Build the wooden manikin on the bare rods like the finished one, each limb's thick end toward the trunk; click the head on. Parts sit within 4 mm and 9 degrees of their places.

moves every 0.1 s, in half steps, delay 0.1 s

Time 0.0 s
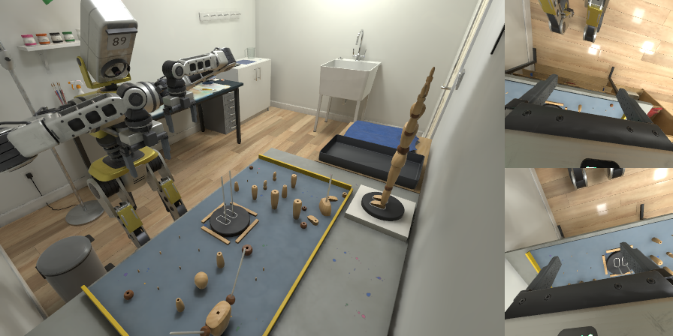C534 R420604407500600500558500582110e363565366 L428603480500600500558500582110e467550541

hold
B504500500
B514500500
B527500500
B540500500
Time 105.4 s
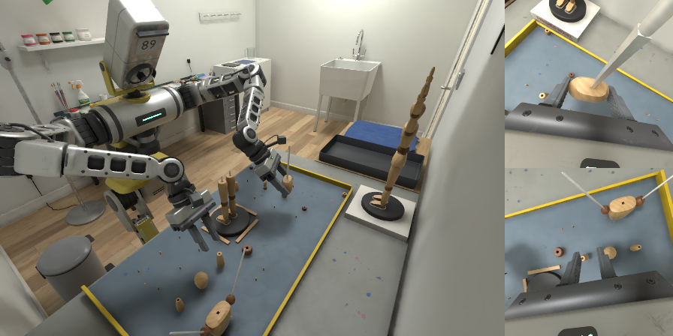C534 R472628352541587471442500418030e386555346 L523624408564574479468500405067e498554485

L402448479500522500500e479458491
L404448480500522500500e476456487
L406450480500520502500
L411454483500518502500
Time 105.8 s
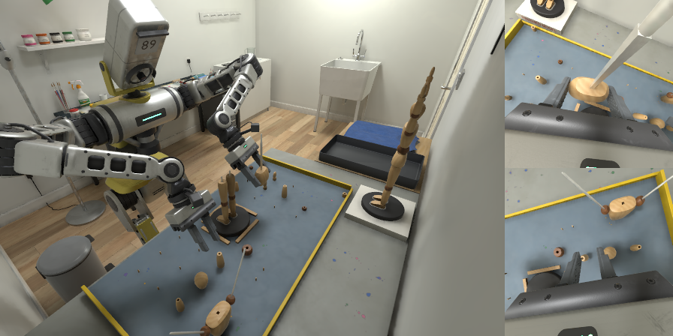C534 R472628352541587471442500418030e386555346 L502612404559574468453500412067e493545483

L422458484502518500500
L441468488500514500500
L461480493500508500500
L481490497500504500500
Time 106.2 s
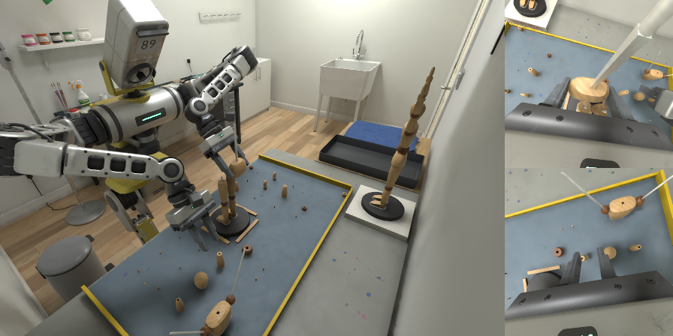C534 R472628352541587471442500418030e386555346 L487604401555574462443500418067e490541481

hold
hold
hold
hold
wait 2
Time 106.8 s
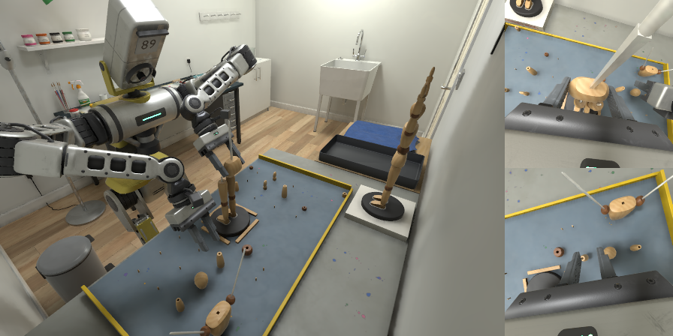C534 R472628352541587471442500418030e386555346 L485603400555574461442500418067e490541481

L498500500
L492502502
L488502501
L488500501
L490500500
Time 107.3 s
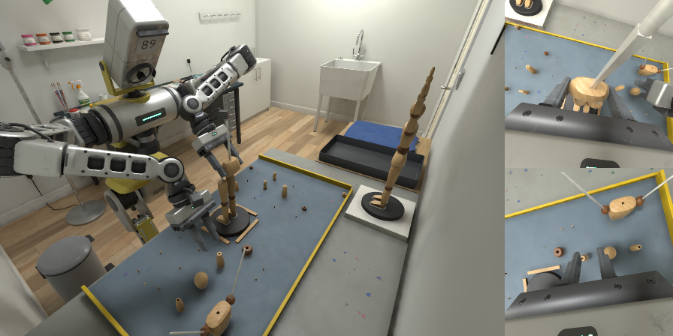C534 R472628352541587471442500418030e386555346 L483603401555574462442500418067e489541480

L490500500
L487500499
L487502499
L490504500
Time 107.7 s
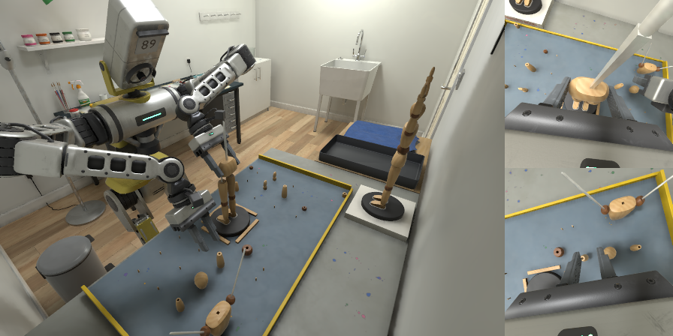C534 R472628352541587471442500418030e386555346 L481604401555574462442500418067e489540479

L492506502
L496508501
L498510500
L500512500
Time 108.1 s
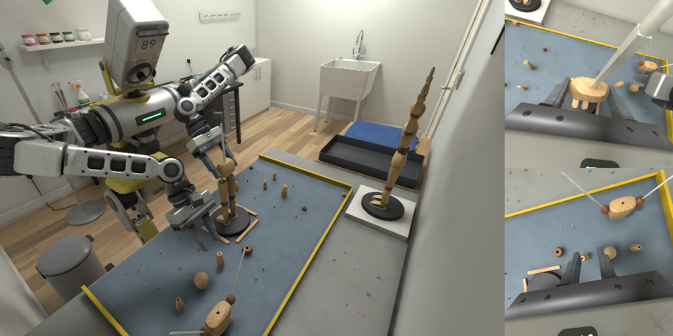C534 R472628352541587471442500418030e386555346 L480605401555574461442500418067e488541478

L500512500e498500499
L500508500
hold
L500500500
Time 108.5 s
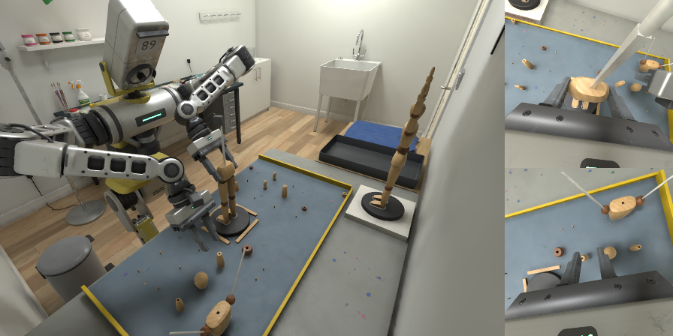C534 R472628352541587471442500418030e386555346 L480607401555574461442500418067e488541477

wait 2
L500504500500500500508
L500510500
L500512500
L500510500
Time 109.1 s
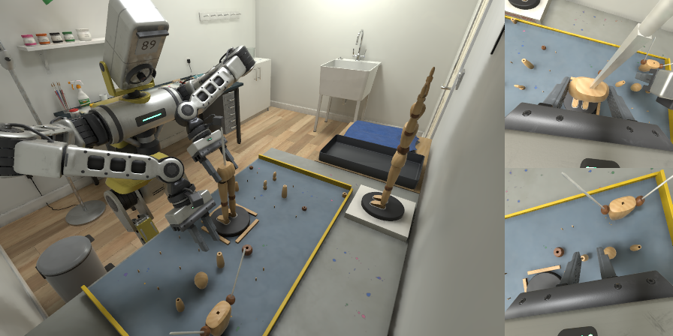C534 R472628352541587471442500418030e386555346 L480609401555574462442500418067e488542477

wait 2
L500500500
hold
L500500500500500500510
L500500500500500500508
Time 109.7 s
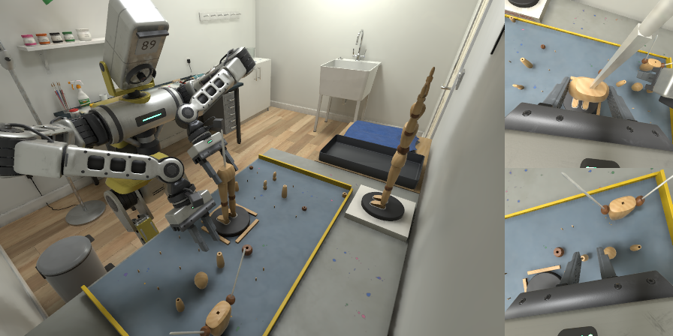C534 R472628352541587471442500418030e386555346 L480610401555574461442500418067e489542476

hold
hold
hold
hold
R505506505500494500518 L490488509
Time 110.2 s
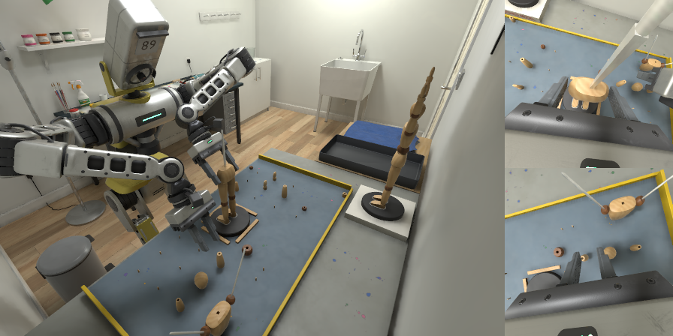C534 R472628352541587471442500418030e386555346 L480610401555574461442500418075e489542476

R513514511500486500500 L479472515
R521522518500476500500 L471458524
R526528522500470500500 L473452533500500502500
R530532528500466500500 L506464550503500503500
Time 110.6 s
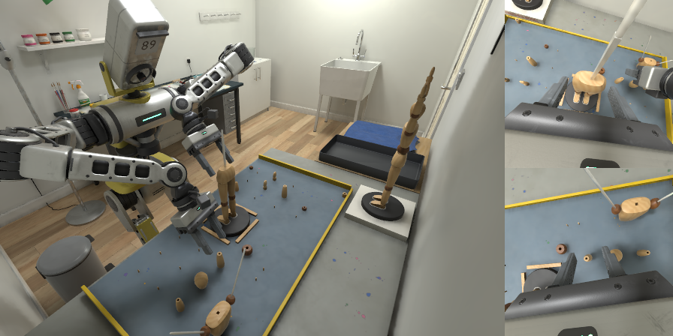C534 R476633356545587479456500410048e388558345 L474602406555574461442500418075e487537481

R530534530500464498500 L545480565503500505500e526496588
R532536531500462498500 L569494569504500507500e532512603
R530536530500462500500 L576506566506500509500e531528601
R530536530500462500500 L581524554506500509500e528540588
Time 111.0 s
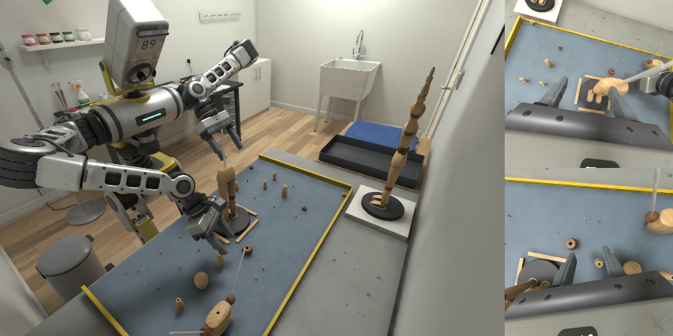C534 R483641362549587492484500401048e394563346 L487599420551578464442500418075e494540502

R530534528500464500500 L584538541506500507500
R527532526500466500500 L583550529506500507500
R525528525500470500500 L580560517506500507500
R517522518500476500500 L578566507506498507500
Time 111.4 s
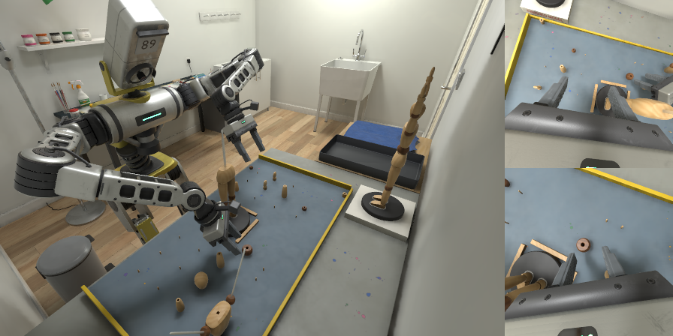C534 R489648368550587505509500400048e399569347 L505610427546583467442500419075e499551513

R511514512500484500500 L574568500506498507500
R505508505 L565566496506500507500e512530491
R502502501500498498500 L556560494503500505500e509526487
Re500494502 L540544494e507520488
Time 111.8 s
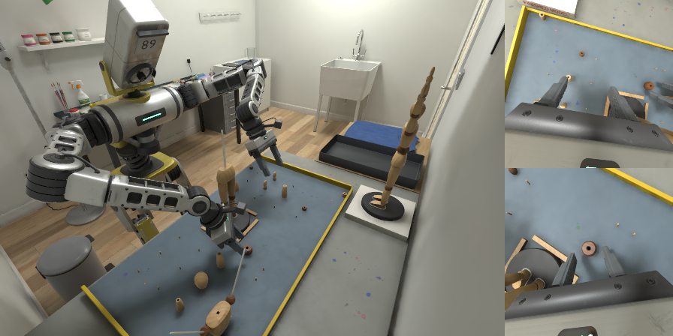C534 R491650370550586508517500401048e401571347 L520625426541586471442500418075e501558512

L526530496500500502500
L512514497
hold
hold
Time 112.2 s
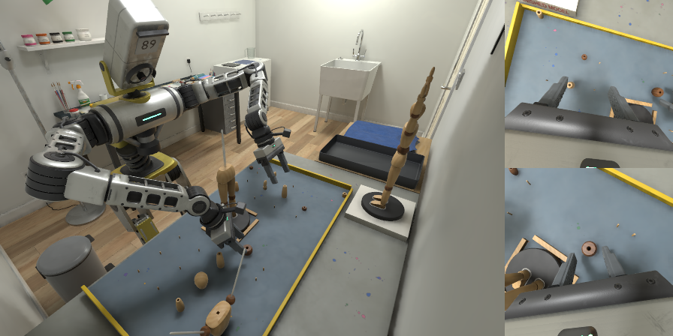C534 R491650370550586508517500401048e401570348 L524629426541587471442500418075e502560511

hold
hold
R511516501
R519532503500500502500
R521536503
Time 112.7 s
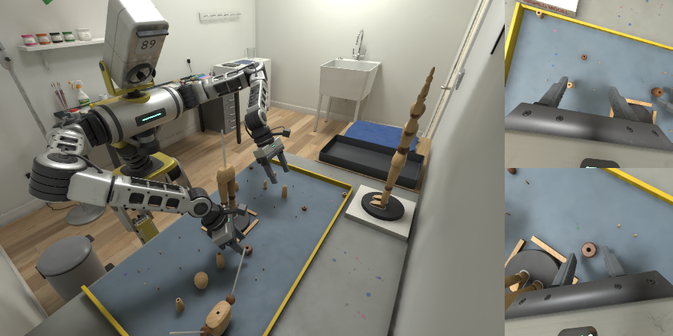C534 R493653370549587508516500401048e404573349 L524628426541587471442500418075e502560511

R519530501
R511518501
hold
hold
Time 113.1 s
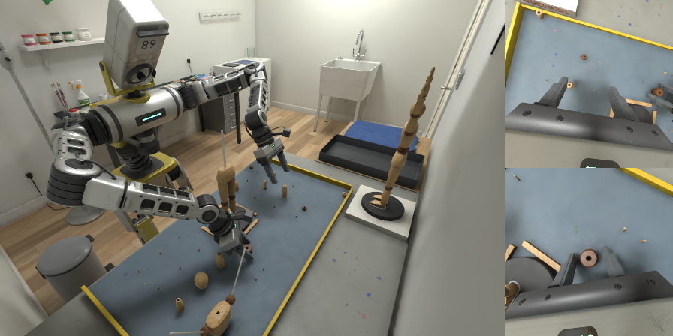C534 R495658370549587508517500401048e407576350 L524628426541587471442500418075e502560511

hold
R500500500500500500460
R500500500500500500460
R500500500500500500466
hold
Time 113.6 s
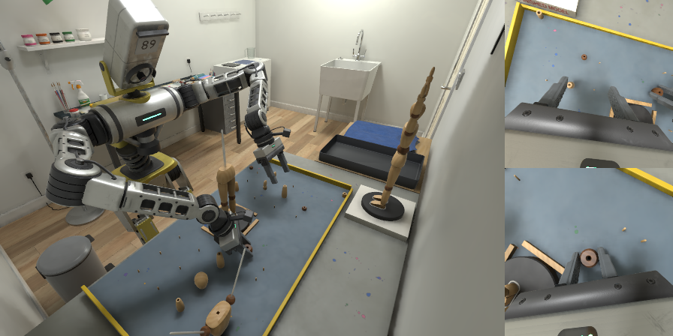C534 R495658370549587508517500401032e406576350 L524628426541587471442500418075e502560511

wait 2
R500484500
R498464499
R485442498
R472426497
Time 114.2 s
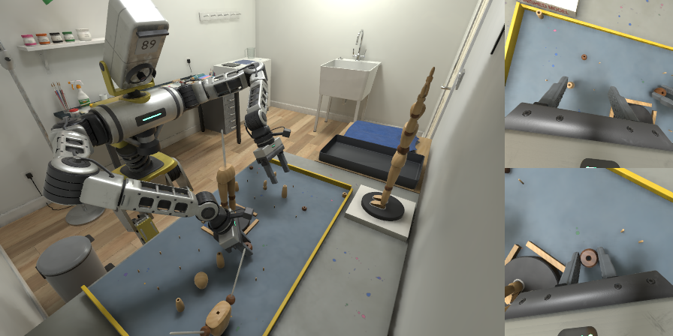C534 R495652370549587508517500401032e404572349 L524629426541587471442500418075e502560511

R460418496
R451414494e442448483
R449412494e437448487
R452412497
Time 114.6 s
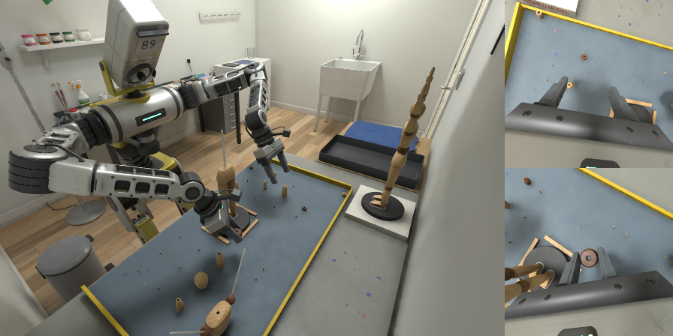C534 R485634369549587508516500401032e391561345 L524628426541587471442500418075e502560511

R456412505
R460410514
R468408522
R475408531
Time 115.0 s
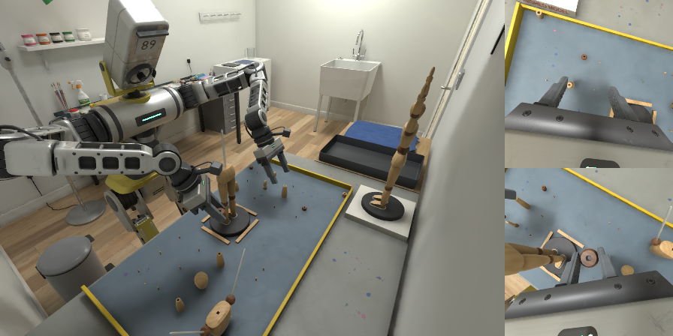C534 R476614371549587508516500401032e380553345 L524628426541587471442500418075e502560511

R481410542e485456516
R487412548e495454520
R493414553e504456524
R497418556e509456527
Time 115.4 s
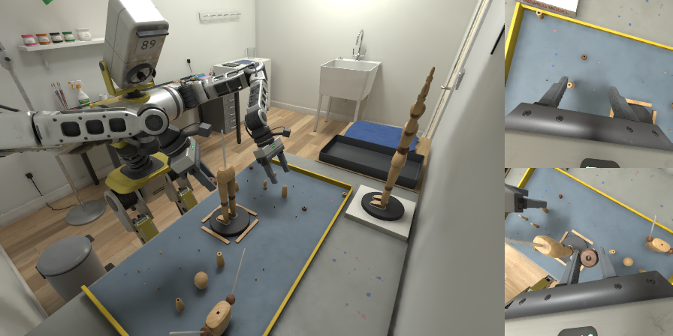C534 R472594380549587508517500401032e379543349 L524628426541587471442500418075e502560511

R503420561
R503422563
R504428557
R502438551
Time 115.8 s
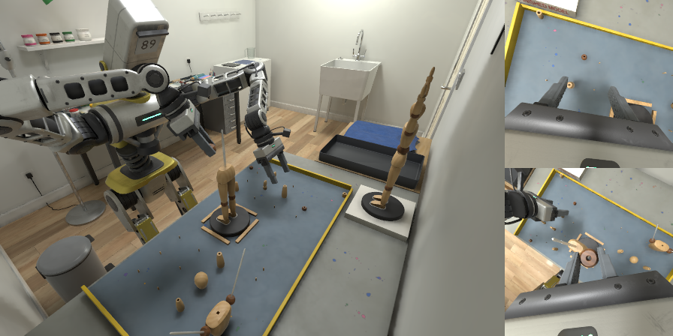C534 R472577394549587508517500401032e382534356 L524628426541587471442500418075e502560511

R503454538
R502470524
R500486510
L500500500
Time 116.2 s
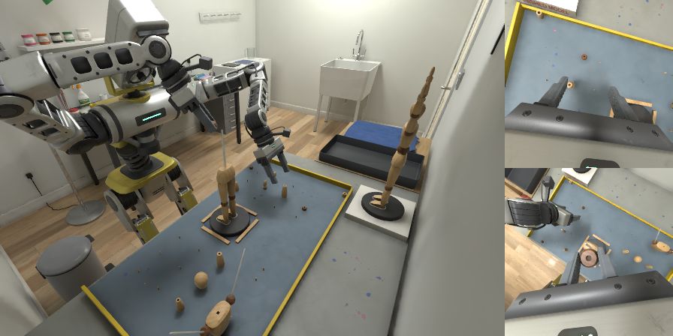C534 R473568401549587508517500401032e384531360 L524629426541587471442500418075e502560511

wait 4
R500500500
hold
hold
R502500501
R506500500
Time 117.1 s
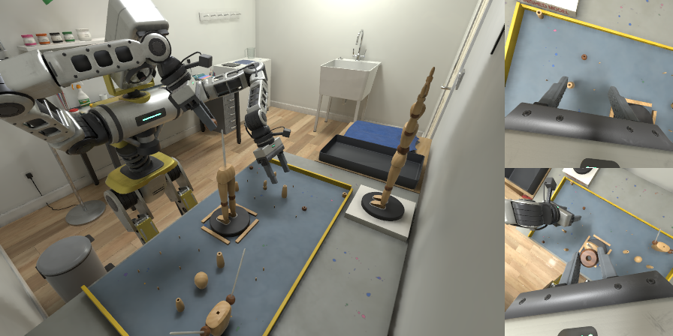C534 R473568401549587508517500401032e385531360 L524628426541587471442500418075e502560511

R509500502
R511502501
R511502501
R509500502
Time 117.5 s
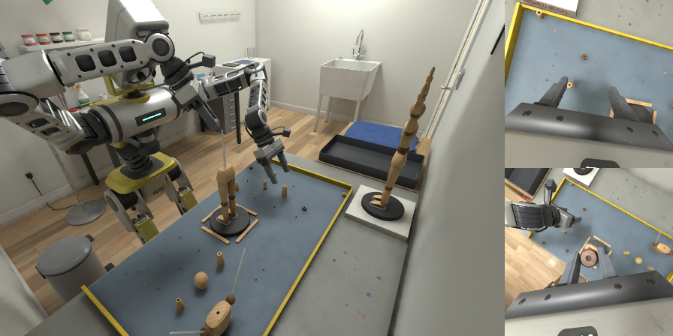C534 R475568401549587508517500401032e387531361 L524628426541587471442500418075e502560511

R509500504
R509502504
R511502501
R510502500
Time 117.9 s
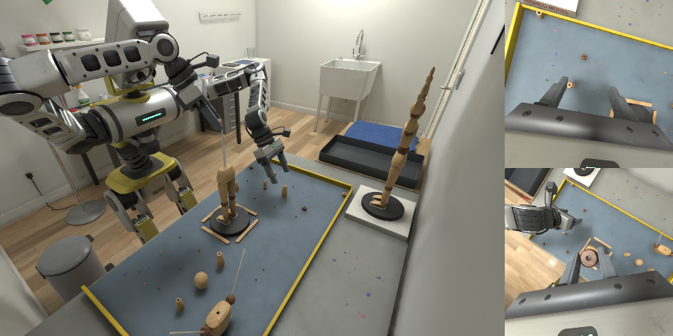C534 R477568402549587508517500401032e388531361 L524628426541587471442500418075e502560511

R506504500
R504508501
R502510501
R500510502
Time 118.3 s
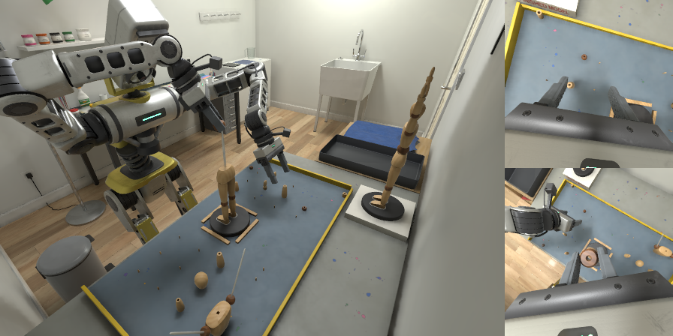C534 R478569402549587508517500401032e390531361 L524628426541587471442500418075e502560511

R498512500
R500500500500500500500
hold
hold
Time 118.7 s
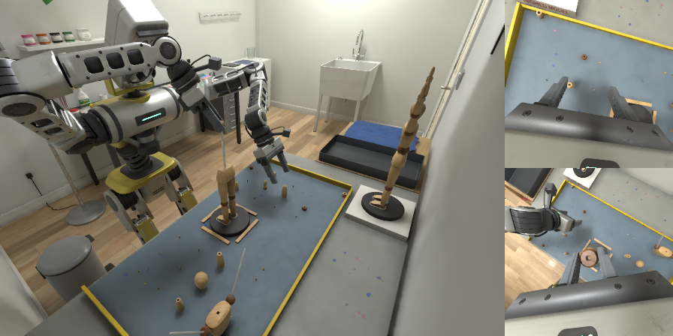C534 R478569402550586508517500401032e389531361 L524629426541587471442500418075e502560511

hold
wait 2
R496494499
R489490497499500502500
R481490497
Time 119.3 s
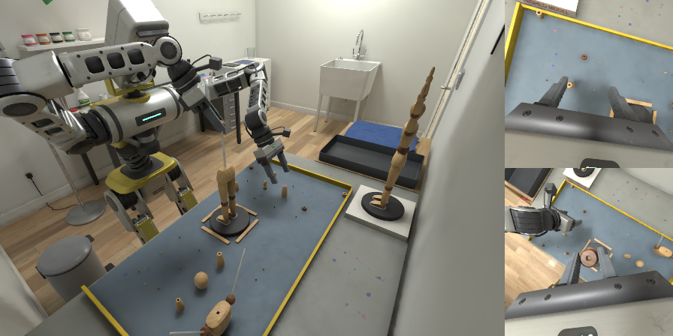C534 R478569402549587508517500401032e389531361 L524629426541587471442500418075e502560511

R474496496
R474500496
R478500495
hold
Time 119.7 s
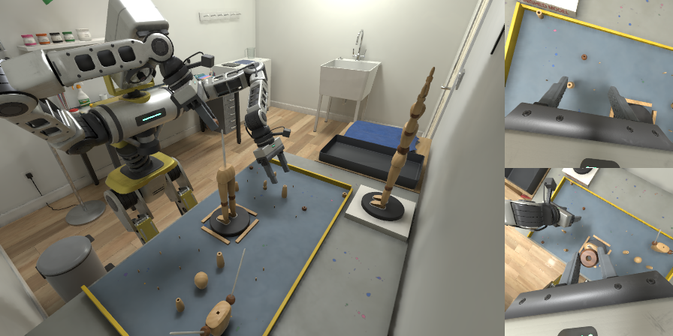C534 R472568401549587508517499401032e384531360 L524628426541587471442500418075e502560511

hold
R500500500
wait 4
R502500501
R507500502
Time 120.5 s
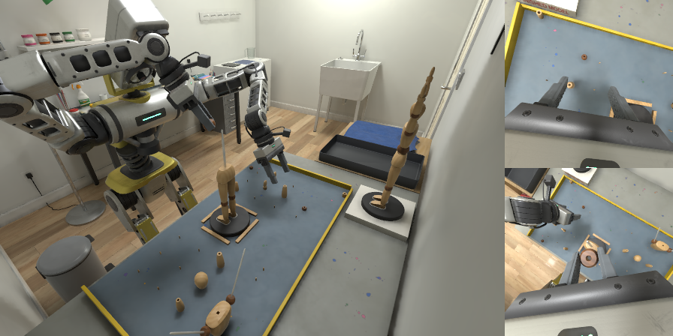C534 R472568401549587508517499401032e384531360 L524629426541587471442500418075e502560511

R511500501
R513502501
R511502501
R511500501
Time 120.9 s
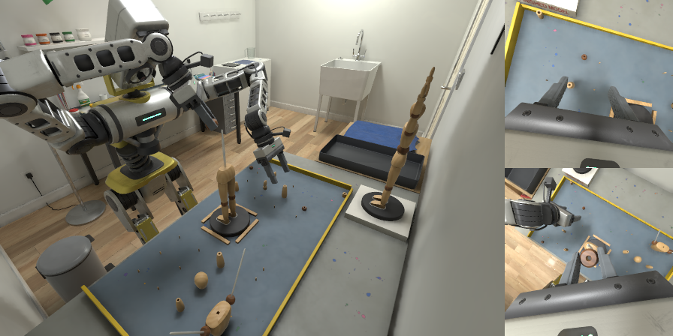C534 R474568401549587508517499401032e386531360 L524629426541587471442500418075e502560511

R511500501
R511502501
R511502501
R513500501
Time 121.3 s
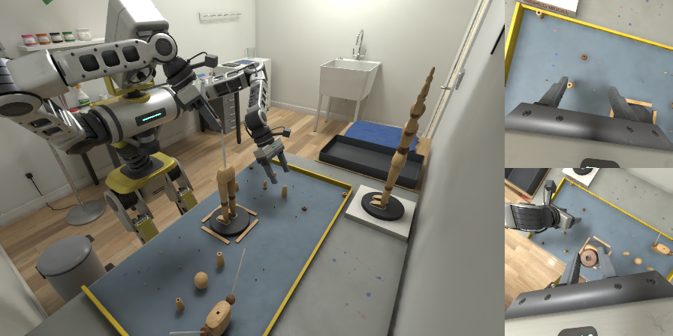C534 R476568402549587508517499401032e388531361 L524628426541587471442500418075e502560511

R513500501
R511500501
R509502502
R507506502
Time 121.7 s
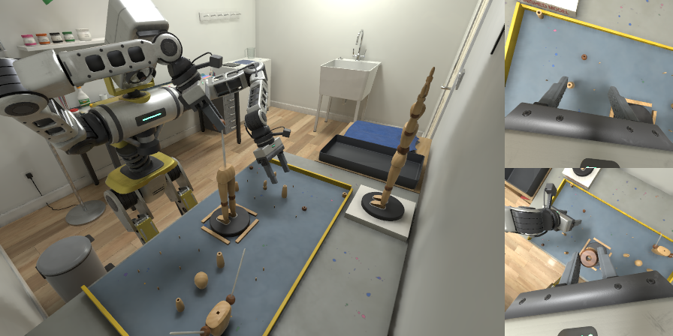C534 R479568402549587508517499401032e390531362 L524629426541587471442500418075e502560511

R504510501
R502512500
R500512500
R500510500
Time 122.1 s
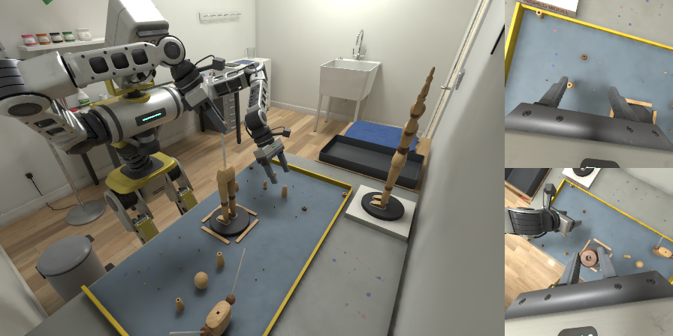C534 R480570402549587508517499401032e391532362 L524628426541587471442500418075e502560511

R500508500
hold
hold
hold
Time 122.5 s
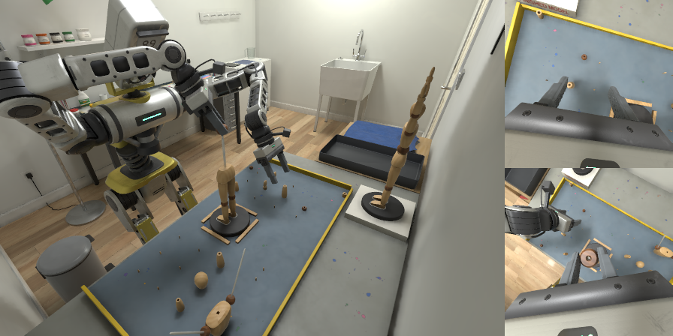C534 R480572402549587508517499401032e391532361 L524628426541587471442500418075e502560511

R500518500500500500508
R500540500
R500564498
R500580498e505516488
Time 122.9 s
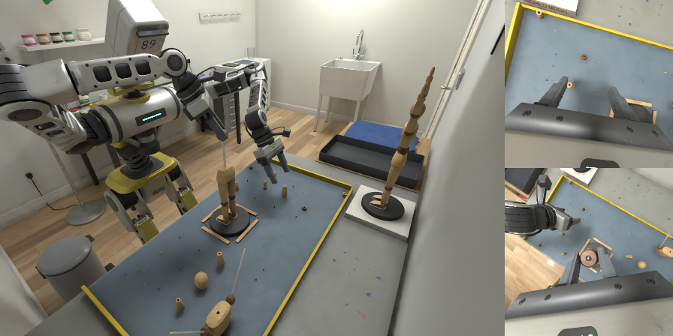C534 R479580402549587508516499401033e392534360 L524628426541587471442500418075e502560511

R500586500e508516492
R500582500
R498564500
R498542500
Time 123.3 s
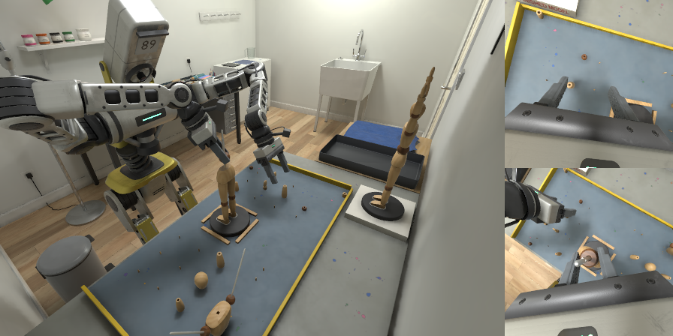C534 R479597402549587508517499401033e394538358 L524629426541587471442500418075e502560511

R500520500
hold
hold
hold
R500500500500500500510
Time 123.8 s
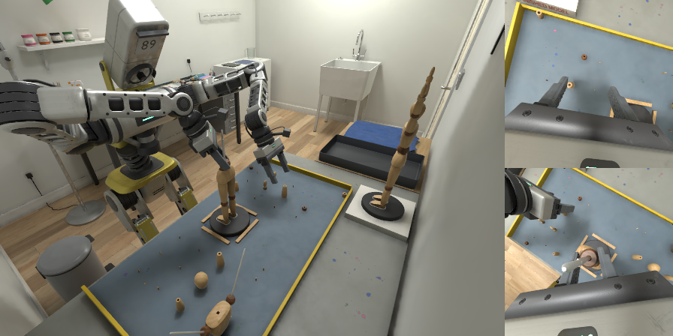C534 R479600402549587508517499401033e394539357 L524628426541587471442500418075e502560511

R500500500500500500508
hold
hold
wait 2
R492484500
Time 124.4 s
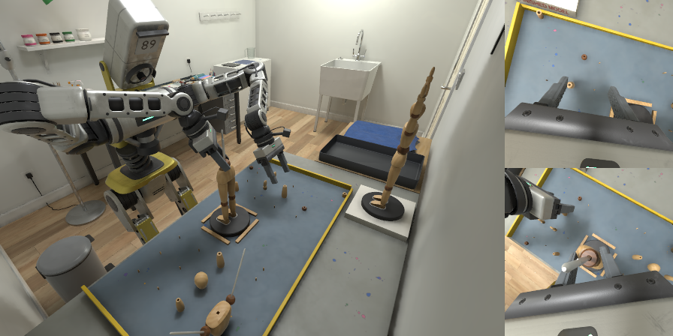C534 R479600402549587508517499401041e394539357 L524628426541587471442500418075e502560511

R482468494
R473462474500506498500
R469468450499512494500
R475496426498518490500
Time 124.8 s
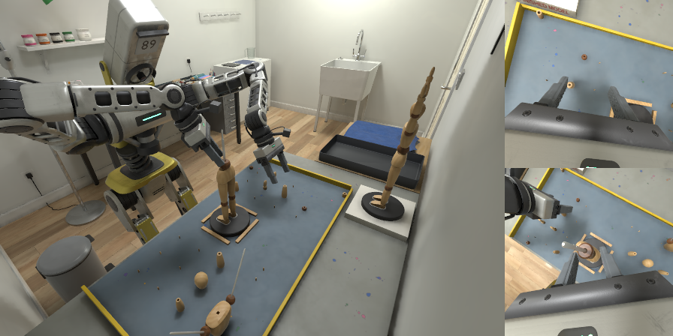C534 R474592396551586505512499401041e386538355 L524629426541587471442500418075e502560511

R486528409497524488533e448518474
R491548405497526488500e454522474
R491556407497526486500e463530474
R490562412497526486500e467536475
